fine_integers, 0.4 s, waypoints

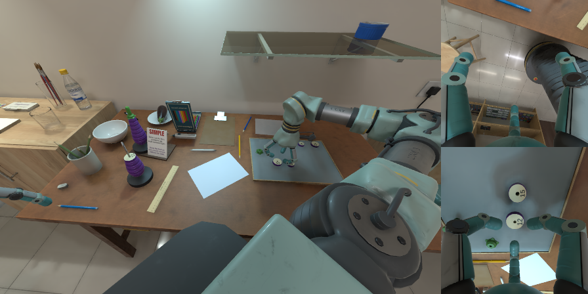R 278 -555 44, 0 0 -100, -24 97 0, 45, tips 0 -31 132, 27 15 132, -27 15 132. L 479 199 211, 0 0 -100, 0 -100 0, 142, tips 0 82 147, 71 -41 147, -71 -41 147. Base. Head -41 43. Camera 86 -57 547, 55 -48 -69, -66 -75 0
27842,-55513,4403,-3760,31157,-24,4527,0,-3054,13217,2651,1513,13238,-2668,1545,13247,47946,19907,21061,-31405,-6,31,14210,0,8201,14657,7109,-4105,14653,-7108,-4105,14653,0,0,0,-7189,7513

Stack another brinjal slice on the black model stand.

28003,-55159,597,-3737,31160,-36,4517,0,-3030,13214,2579,1462,13225,-2648,1543,13238,47932,19911,21062,-31414,-5,38,14210,0,8202,14656,7109,-4105,14653,-7109,-4106,14653,6,12,4,-7186,7513
